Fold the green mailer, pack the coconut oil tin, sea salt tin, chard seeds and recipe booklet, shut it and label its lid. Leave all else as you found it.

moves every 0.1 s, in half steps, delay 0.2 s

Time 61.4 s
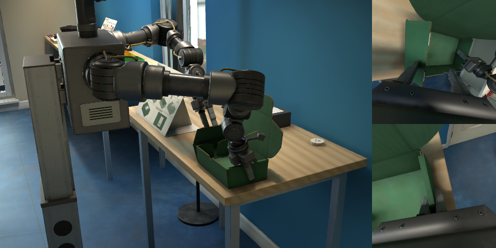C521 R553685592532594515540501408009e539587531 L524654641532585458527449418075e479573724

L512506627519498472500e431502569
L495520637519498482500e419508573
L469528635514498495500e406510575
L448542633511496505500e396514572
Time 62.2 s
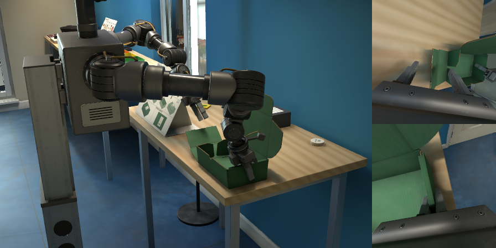C521 R553685593532594515540501408009e539587531 L514663687545586474523461411075e448577749

L491584526511496505500
L500552507507498503500
L502524503
hold
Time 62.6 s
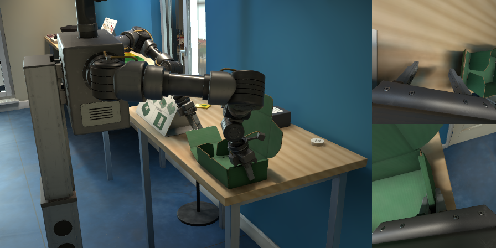C521 R553685592532594515540501408009e539587531 L510678694543588481526468409075e447585749

hold
hold
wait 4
L517504476494502499500
L529504447488504497500
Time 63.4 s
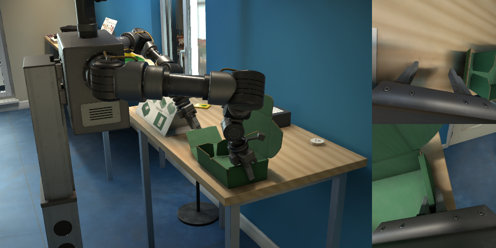C521 R553685593532594515540501408009e539587531 L510679694543588482527468409075e447585749

L532494418470510489500e510524493
L528480409458516483500
L527472400454518481500
L531472389458518483500
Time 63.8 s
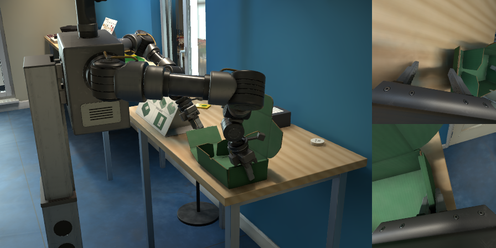C521 R553685593532594515540501408009e539587531 L515677681547581466519452414074e448589748

L542480386471512487500
L547488390484506492500e563528457
L547498400493502497500e574518449
L542504411
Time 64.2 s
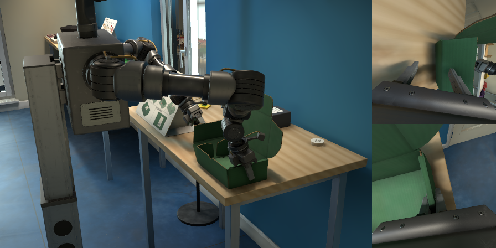C521 R553685593532594515540501408009e539587530 L522672660550567446507434425075e454596743

R500522503 L538508419504500502500
L534514431512496506500
L528524450530488515500
L520536473552480524500
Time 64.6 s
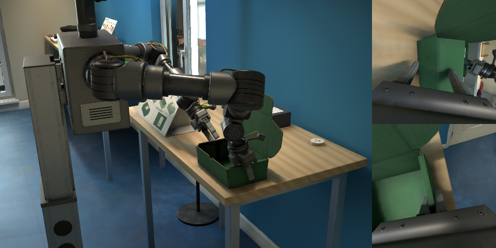C521 R553685593532594515540501408009e539587530 L528672645550568447508435424075e467598733

L514536495563478526500e621428359
L511532509562478525500
L509520513542484517500
L508510511520490508500
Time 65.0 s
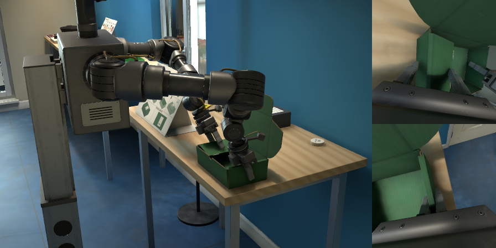C521 R553685593532594515540501408009e539587531 L530678641543588480526467409075e488588710

L505504511507496503500
hold
hold
hold
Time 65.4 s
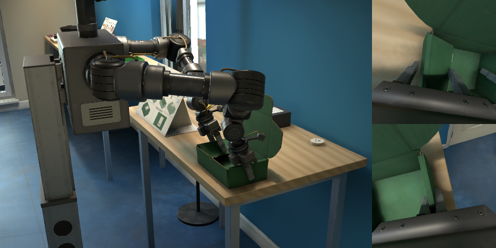C521 R553685593532594515540501408009e539587530 L531679642541591489531475408075e491586703

L504524512516494508460
L501542522530488515460
L499548523536486516460
R500522503 L498536521531488512460
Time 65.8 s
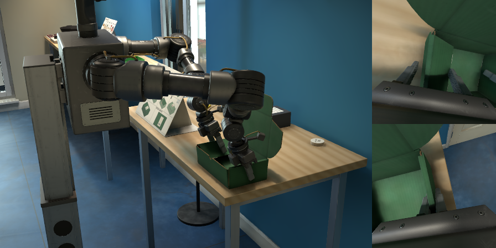C521 R553685593532594515540501408009e539587530 L530683644537593499535485407072e494586697

L497522517519494509460
L499510513508498504460
L501500509503500500466
L501494509
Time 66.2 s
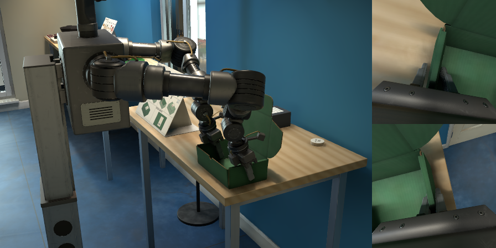C521 R553685593532594515540501408009e539587531 L530687646531594513540499408021e497588687

L504494499500500500500
L504494499
L504496499
hold
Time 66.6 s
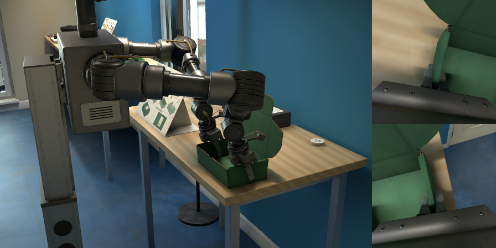C521 R553685593531594516540502408009e539587530 L529686648531594515540501408009e497587687

hold
R500526503498500501507 L504514499497500500507
R501530504497500502500 L504526499
R501536504498500501500 L504534499
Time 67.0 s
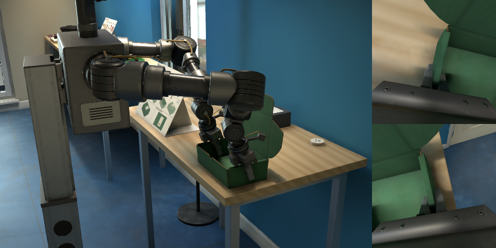C521 R553686593531594515540502408010e539587530 L529686648531594515540501408009e497587687

R502534506 L503534500500500500500
R501536504 L502536499
R502538506503500498500 L503538500500500497500
hold
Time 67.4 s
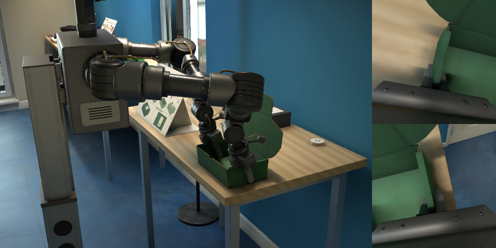C521 R553688593530594513540500408010e539589532 L529688647530594514540500408010e497589687

R503536505 L506534501
hold
hold
hold
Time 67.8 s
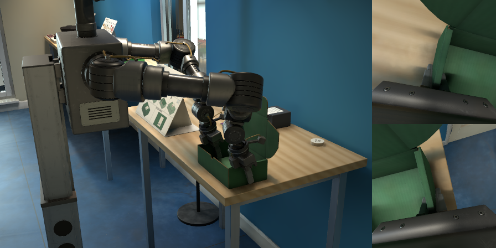C521 R552689592529595513539500408010e539589532 L529689647529595513540500409009e497590688

hold
R503518508503500498500 L509516506502502496500
R502506513503500500500 L510504515500502500500
R506502533503504500500 L521502536500504500500
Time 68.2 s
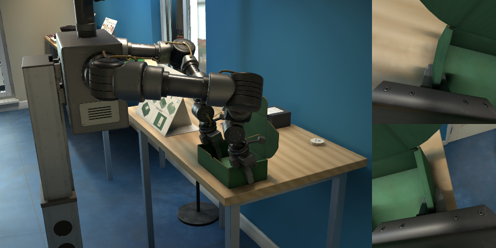C521 R552689592529595512539500408010e539589533 L529689647529595513540500409009e497590688

R512502555502506499500 L533500560502506499500e491482539
R513500569502508499500 L534500574502506499500
R514500574503508498500e497506571 L535502576502508499500
R514502571503508498500e495500572 L535502573502508499500
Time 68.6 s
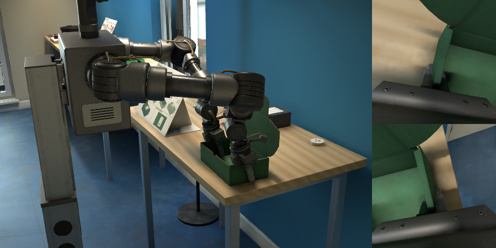C521 R554689600528595511535500406010e539590540 L534689656528595511536500407009e495587695

R516502570502508499500e492504572 L536502570502508499500
R516502570502508499500 L537502569500506500500
R515502573502508499500 L536502570500506500500
R514502574502508499500 L537502572500506497500
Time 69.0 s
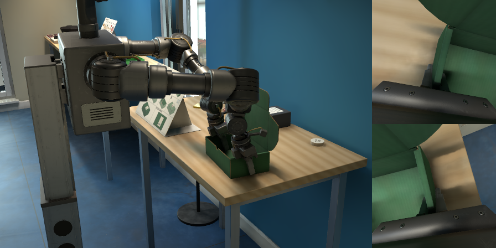C521 R558689613529595509530500404010e538590554 L540689670529595510530501405009e491586703

R514500574502508496500 L536502570500508497500
R515500573503510498500 L536502570500508497500
R515502573503508498500 L535504569502506499500e483516527
R513502567502508499500 L532504566500506500500
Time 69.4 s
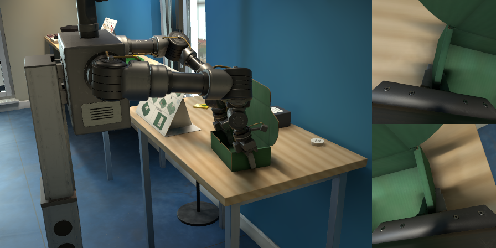C521 R560688626529595507523500403010e534592568 L547688684530595508524500403009e488585710

R512502558502508499500 L528504556500506500500
R508500539 L518502536
R503500518
hold
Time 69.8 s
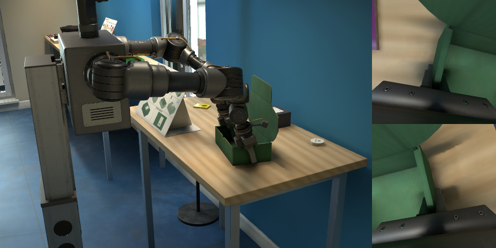C521 R563689636529596506518501402010e530594579 L552689695530595506519500402009e486587713

hold
R500502503500500497540 L500504497500498500540
R500502503500498497540 L500504497500498500540
R500502503502498499540 L500504497500498500540
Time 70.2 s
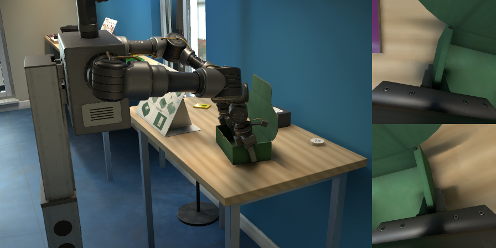C521 R563688636530595506518501402010e529594580 L553688695530595506519501402009e486587713

R500502503502500499540 L500504497500498500540
R503502500500500497540 L499504498502498499540
R503502500500500497540 L499504498502498499532
R503502500502500499528
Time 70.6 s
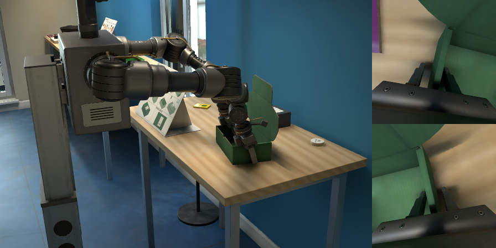C521 R563688637530595506519501402054e529594580 L553688695530595506519500402059e486587713

hold
R502502499
hold
hold
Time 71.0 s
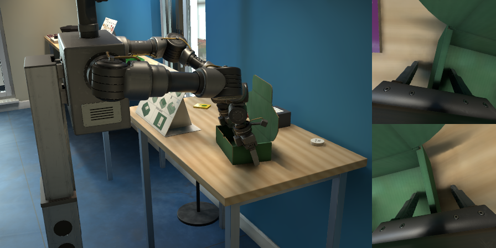C521 R563688637530595507519501402082e530594579 L553688695530595507520501402077e486587713

hold
R499488498 L497488500
R496460498499500498500 L493462497
R490422497 L488426497
R482390496 L482396496
R476380480e520414466 L478376496
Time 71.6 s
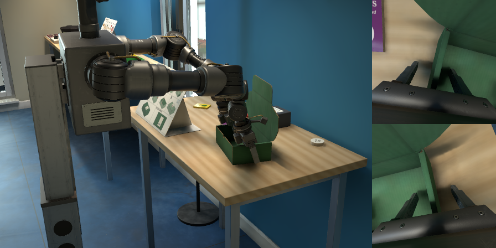C521 R562682636530595507519501402082e531589578 L552682695530595507520501402077e485582715

R473388455 L473370497
R471416422e524416424 L470368499
R470452389e525434398 L465370503
R469478367500502503500e523454385 L462368505
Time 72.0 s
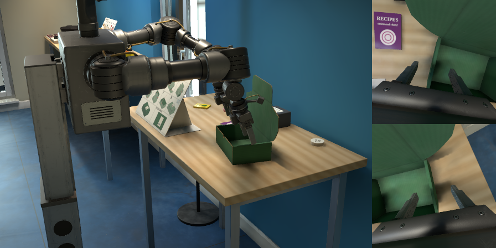C521 R557661629531595507519501402082e535574568 L547658694531595507520501402077e480566721

R469490360e515454381 L459368508
R473492359500508503500 L455370513498498504500
R477494359501516504500 L449378522496496505500e445424520
R483496357503526505500 L443386541496488508500e438422520
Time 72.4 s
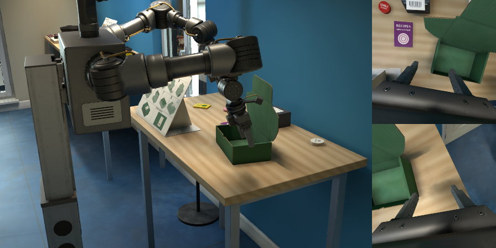C521 R552657604531595507517501401082e539564546 L539633696531595507520501402077e471549726

R492498355505536507500 L433400561495480513500e431420517
R498502356505546507500 L425420578492472520500e431432517
R506504358506554508500 L420440591490466524500e433444516
R511506357507562507500 L419458603487462527500e440460516
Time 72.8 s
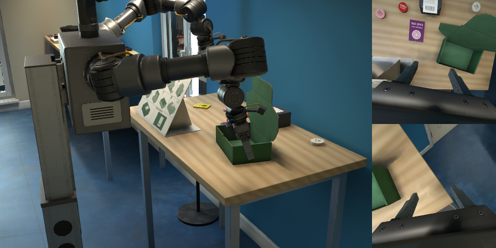C521 R550656577529596503495505400082e537563521 L527613706523597507531499405077e458535730

R515506359509566509500 L421468606487460527500e450466509
R514508362509568509500 L430474592489464525500e465476506
R517508360509570509500 L445480574492470520500
R517508360509570509500 L463486548495480513500
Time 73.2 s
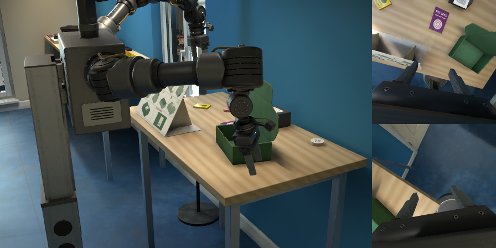C521 R552658550524597498454509412082e529565497 L513606725506600502553499415077e448528732

R516508358509570509500 L481494526
R517508362509568509500e437512419
R516506361509570509500e440510430
R517506362509570509500
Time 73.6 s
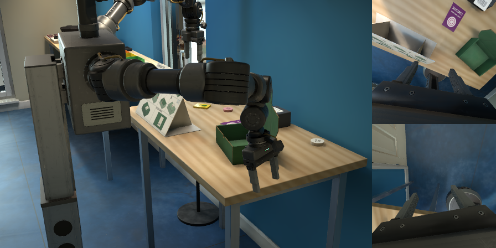C521 R555659523516599494419510443082e517569478 L508605731500600500561500420077e446528733

R515506364507570507500
R515508364507568507500
R515506364509570509500
R515506366509568509500
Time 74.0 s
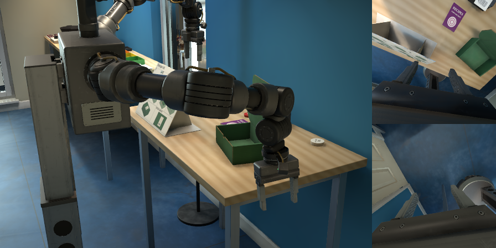C521 R559661496508600495401507487082e506572467 L508605731500600500561500420077e446528733

R516508371507566507500
R513506385506558505500
R512504410503546505500e511500509
R508502443502530503500
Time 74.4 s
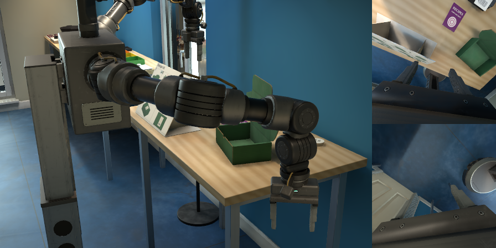C521 R561662471501600500405501531082e504574465 L508605731500600500561500420077e446528733

R507500473
R501500492500504500500
hold
hold
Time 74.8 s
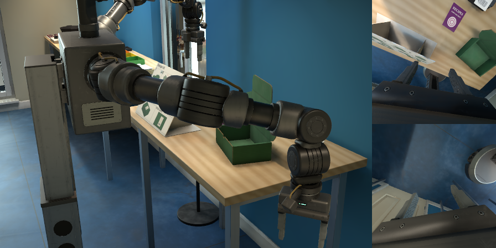C521 R563662463499600501410499543082e505574466 L508605731500600500561500420077e446528733

hold
hold
L497500500
L494500499
hold
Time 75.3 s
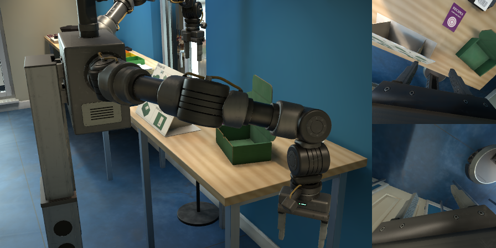C521 R562662463499600501410499543082e505574466 L508605731500600500561500420077e446528733

L497498500
hold
hold
hold
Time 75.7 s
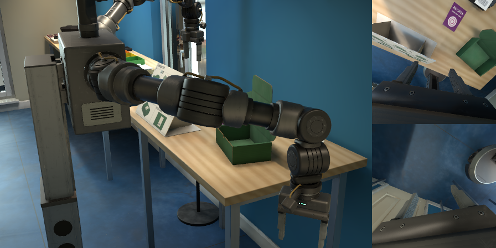C521 R562662463499600501410499543082e505574466 L507604731500600500561500420077e446528733

B500500504
B500500512
B500500524
R501498504 L498500504 B500500537
L497502507 B500500548
